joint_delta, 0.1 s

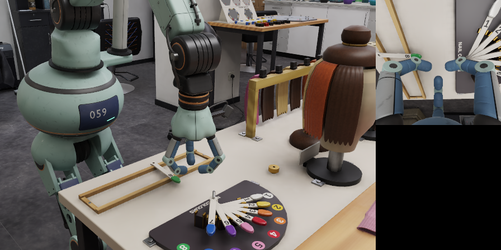R joints 12 46 85 5 45 27, 529 -106 66, -5 4 -100, 74 -67 -7, 28, tips 0 -22 133, 19 11 133, -19 11 133. Torso joints 274. Base. Camera 995 -645 448, -62 70 -36, 75 67 1

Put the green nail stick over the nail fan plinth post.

R494447620490425426499t500500500i500500500m499500500 B500500500
